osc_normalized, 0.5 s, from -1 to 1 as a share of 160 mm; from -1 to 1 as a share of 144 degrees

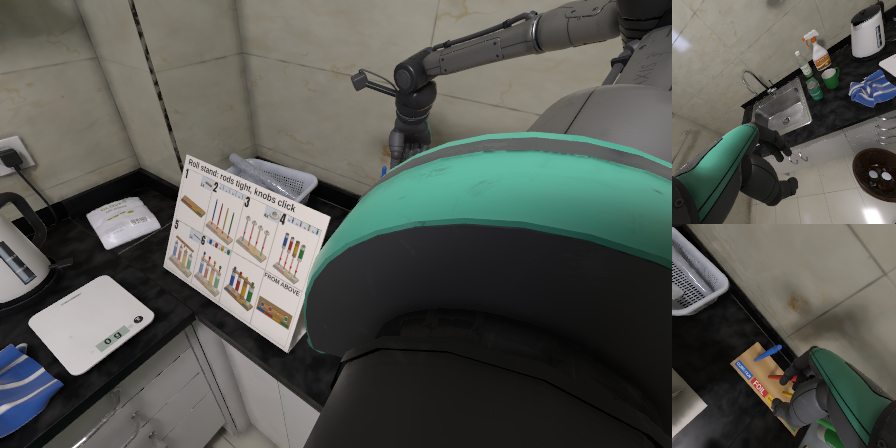R 208 -681 1076, -3 34 -94, 11 -93 -34, 11, tips 15 29 124, 15 65 126, 6 43 74, -10 40 66, -22 39 59. L 387 300 1181, -1 0 -100, -99 -14 1, 30, tips 15 -24 125, 24 -69 126, 6 -69 126, -10 -41 66, -21 -39 59. Base. Head -63 38. Camera 51 -77 1433, 34 -70 -63, -89 -45 2

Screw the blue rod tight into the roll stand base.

[-0.039, -0.119, 0.048, 0.000, 0.002, 0.358, 0.78, 0.000, 0.000, 0.000, 0.000, 0.000, 0.000, 0.000, 0.000, 0.000, 0.000, 0.000, 0.000, 0.000, 0.000, 0.000, 0.000, 0.000, 0.000, 0.000, 0.000, 0.000, 0.38, 0.000, 0.000, 0.000, 0.000, 0.000, 0.000, 0.000, 0.000, 0.000, 0.000, 0.000, 0.000, 0.000, 0.000, 0.000, 0.000, 0.000, 0.000, 0.000, 0.000]
